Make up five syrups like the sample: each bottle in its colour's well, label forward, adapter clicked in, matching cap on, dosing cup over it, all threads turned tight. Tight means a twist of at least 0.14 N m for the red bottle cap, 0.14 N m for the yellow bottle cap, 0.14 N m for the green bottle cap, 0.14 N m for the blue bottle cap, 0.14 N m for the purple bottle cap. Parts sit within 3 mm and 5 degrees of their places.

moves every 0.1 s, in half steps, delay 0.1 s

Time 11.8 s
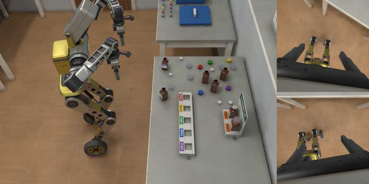C550 R442800542500600500514500401110e395762490 L446801618500600500515500401110e421759685

hold
R500494500 L500494500
R500480500e500482500 L500480500e500482500
R500464500e500464500 L500464500e500464500
R500458500e500456500 L500456500e500456500
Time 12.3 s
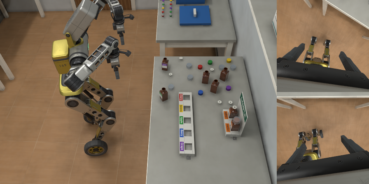C550 R442797542500600500514500401110e395761491 L446798619500600500515500401110e421758685

R500462500e500460500 L500462500e500458500
R500470500e501468499 L500472500e501466501
hold
L500498500
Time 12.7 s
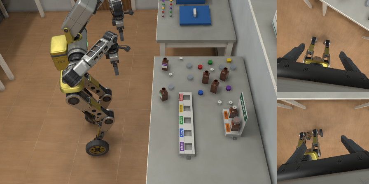C550 R442790542500600500514500401110e395752490 L446791619500600500515500401110e421749685

hold
hold
hold
B500500499
B500500495
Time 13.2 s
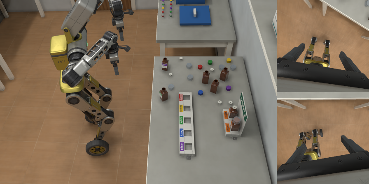C550 R442790542500600500514500401110e395752490 L446791619500600500515500401110e421749685

B500500486
B501500476
L500500497 B502500466
B502500458
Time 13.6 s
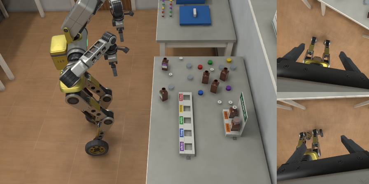C550 R439790538500600500509500400110e388752488 L447791614500600500509500400110e426749681

R499500499 B502500450
B502500442
R499500499 B502500436
B502500430
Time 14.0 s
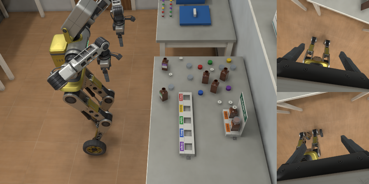C550 R428790527500600500493500400110e369752486 L449791601500600500494500400110e439749669

B502500426
B503499422
B503499419
B503500418
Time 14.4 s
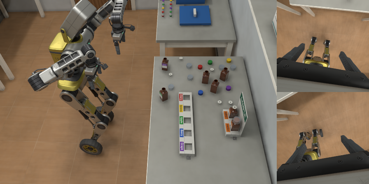C550 R413790516500600500474500403110e349752486 L447791584500600500474500403110e450749655

L499500499 B503500418
B503500419
B502500422
B502500425
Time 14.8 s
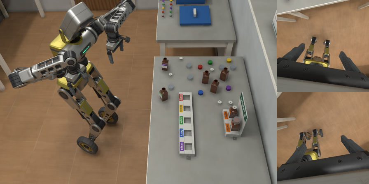C550 R388790505500600500449500414110e316752496 L440791561500600500449500414110e463749626

B502500429
B503500434
B502500441
L501500501 B502500448
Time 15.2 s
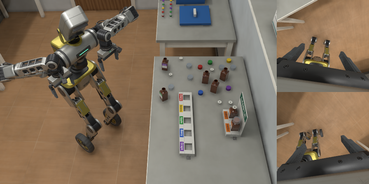C550 R368790502500600500432500427110e296752507 L430791546500600500432500426110e466749605

B502500456
B501500465
B501500474
B501500484
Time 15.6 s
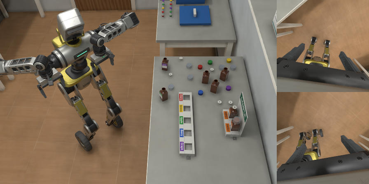C550 R356790502500600500424500436110e287752515 L423791538500600500424500435110e466749594

R503500500 L501500501 B501500492
B507500491
B520499479
B536498462
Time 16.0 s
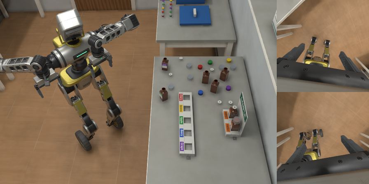C550 R354790501500600500421500438110e286752515 L422790535500600500421500438110e468749587

B549498449
R499502496 L500502494 B556498441
B557497440
B552497445
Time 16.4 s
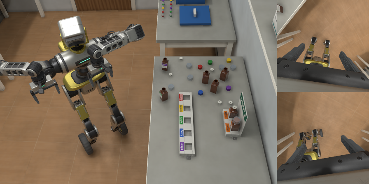C550 R351790487500600500413500451110e285752511 L424791510500600500413500451110e477749552

B543498454
B529499468
R501498504 L501498504 B514499485
R501498504 B505500501
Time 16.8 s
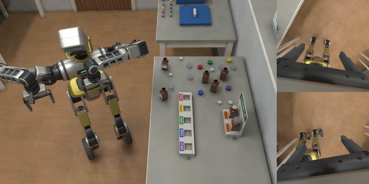C550 R346790475500600500407500462110e284752509 L421791489500600500407500462110e479749530

B508500515
B517500526
L504502496 B527501537
R503502494 B535502547
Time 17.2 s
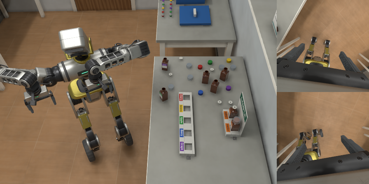C550 R353790469500600500409500457110e292752496 L427790487500600500410500457110e485749531

B542502556
B547502564
B551503570
B554504575
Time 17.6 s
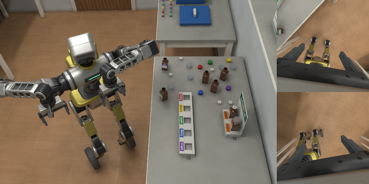C550 R375790451500600500417500445110e308752471 L446791480500600500417500444110e495749532

B557504578
R503500500 B558504579
L501500501 B557504579
L501500501 B555504577
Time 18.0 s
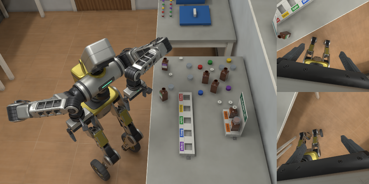C550 R420790428500600500434500425110e355751427 L480791474500600500434500425110e516749538

B553504573
B549504567
B543503560
B537502551
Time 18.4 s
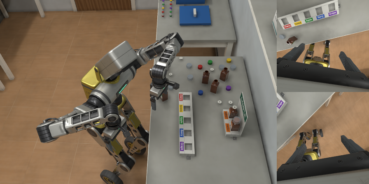C550 R455790419500600500449500414110e386751409 L506791477500600500450500414110e527749545

R496498501 B530501541
B523500531
B514500520
R496500501 B506500509
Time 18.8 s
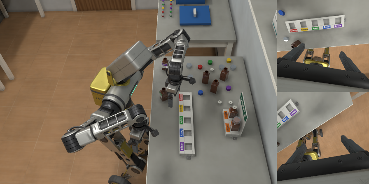C550 R480790417500600500461500408110e413751398 L523791481500600500461500408110e535749551

R494500500 L496498499
hold
hold
hold
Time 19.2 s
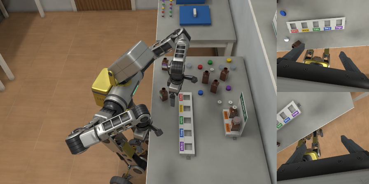C550 R482790417500600500463500407110e415752396 L524790481500600500463500407110e536749551

hold
hold
L495518523501494504500
L489538548503486508460
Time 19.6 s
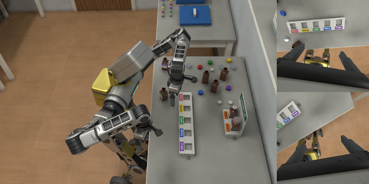C550 R482790417500600500463500407110e415752396 L524792483499600500464500407110e536749553

L484556574504478516460
L478566588504468521467
L476572594505460527500e514544597
L473574594505456530500e505550606
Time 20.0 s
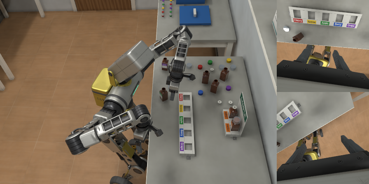C550 R482790417500600500463500407110e416752396 L520806500484599501486499401066e541757571

L473574594502454533500e496562616
L474572592499452533500e480572623
L475572591496452533500e460582629
L475572588495454531500e439588631
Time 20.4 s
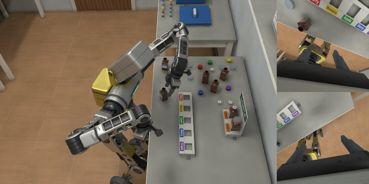C550 R482790417500600500463500407110e416752396 L514822520462592491522499402066e536773597

L477570587493460527500
L480566584493466521500
L484554568494476514500
L488540550496484510500
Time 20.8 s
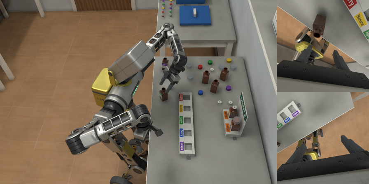C550 R482790418500600500463500407110e416752396 L510835537452584475546500411066e517790620

L496520527
L500506508
hold
hold
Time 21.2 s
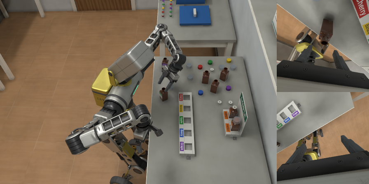C550 R482790417500600500463500407110e416752396 L509838541451583473548500413066e512793624

hold
hold
hold
L501524501500502500500
L503548503500504500500
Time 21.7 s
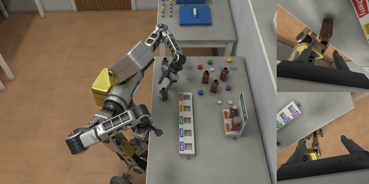C550 R482790417500600500463500407110e416752396 L509838541451583473548500412066e512793624

L501564501500504500500
L501570501
L499564501
L499550501
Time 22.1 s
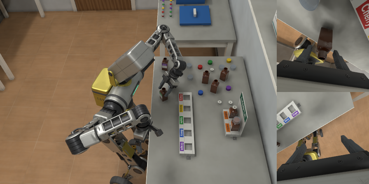C550 R482790417500600500463500407110e416752396 L509853541450583474546500411066e514794623

L500528500
hold
L500500500
L500500500500500500460
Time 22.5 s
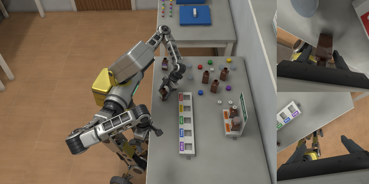C550 R482790417500600500463500407110e416752396 L509858541450583474546500411066e515794622

L500500500500500500460
L500500500500500500460
L500500500500502500490
L500500500500500500490
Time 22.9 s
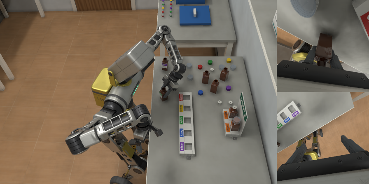C550 R482790417500600500463500407110e416752396 L509858541450583474546500411040e515794622

L500500500500500500490
hold
hold
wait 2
L504474493500502500500
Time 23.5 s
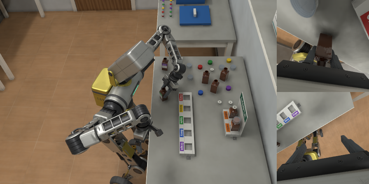C550 R482790417500600500463500407110e416752396 L509858541450583474546500411040e515794622

L514448480500506500500
L535446450499516499500e570466446
L554458422500524500500
L567474403500532500500
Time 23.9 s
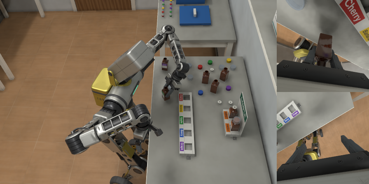C550 R482790418500600500463500407110e416752396 L514849534448583479538500408040e522791617

L568486399500536500500
L568494399499536499500
L568496399499536499500e562494359
L568500399499534499500e545498360
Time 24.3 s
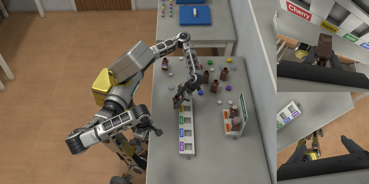C550 R482790418500600500463500407110e416752396 L531845510444583495510500400040e547785581

L565504405500530500500e530508364
L550512426500522500500e514510394
L533516452499512499500
L518512479
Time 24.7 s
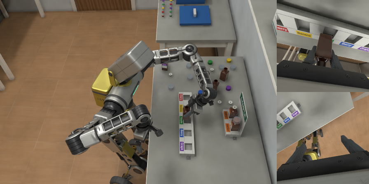C550 R482790417500600500463500407110e416752396 L541847493444583504493500400040e551786558

L508506494
hold
hold
hold
hold
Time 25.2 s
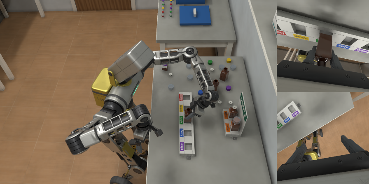C550 R482790417500600500463500407110e416752396 L542848492444583504493500400040e551787557

hold
L500502500
L500506500
L500508500
L500508500
L500510500
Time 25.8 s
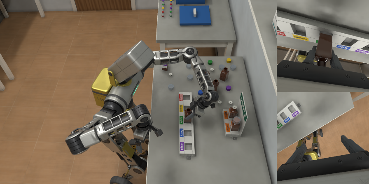C550 R482790417500600500463500407110e416752396 L542849492444583504493500400040e551788557

L500510500
L500510500
L500510500
L500510500
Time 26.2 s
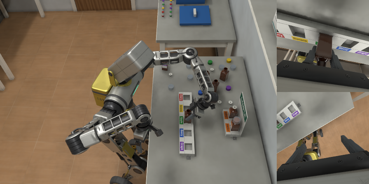C550 R482790417500600500463500407110e416752396 L542852492444583504493500400040e551789557

L500510500
L500510500
L500510500
L500508500
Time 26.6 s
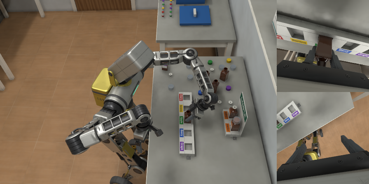C550 R482790417500600500463500407110e416752396 L542854492444583504493500400040e551790557

L500508500
L501508501
hold
L500502500500502500518
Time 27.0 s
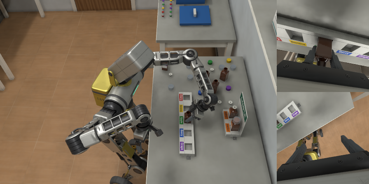C550 R482790417500600500463500407110e416752396 L542856492444583504493500400040e551791556

hold
L500502500500500500500
hold
hold
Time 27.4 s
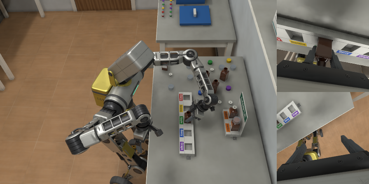C550 R482790417500600500463500407110e416752396 L542856492444583504492500400040e551791556

hold
hold
hold
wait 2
L500472500
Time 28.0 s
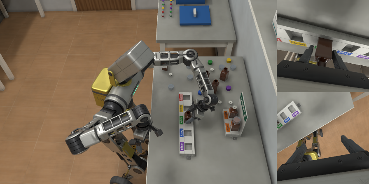C550 R482790417500600500463500407110e416752396 L542856492444583504492500400058e551791556

L499442501
L499412507
L496400518500498500500e493448530
L488422555500490500500e489454568
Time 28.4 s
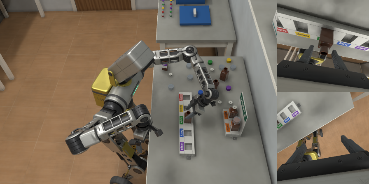C550 R482790417500600500463500407110e416752396 L542842493444583504493500400058e551786558

L478456591501480499500
L473484611500472497500
L473496613500468497508
L473504613501464499500
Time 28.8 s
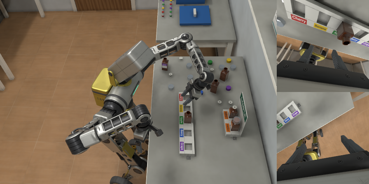C550 R482790418500600500463500407110e416752396 L537833513446584495509499400062e547780580

L473506613503460497500
L474508615503456497500
L474508615501454496500
L476508613503454497500
